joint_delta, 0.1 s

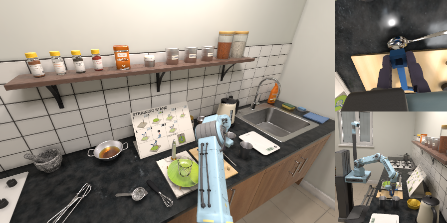R joints 30 65 -30 58 8 65 10, 561 -494 69, 2 -17 -98, -99 -11 0, 23. Torso joints 576. Base. Camera 22 144 731, 79 -38 -48, -43 -90 0

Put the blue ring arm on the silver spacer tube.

R468430534577478477411477 B500500500
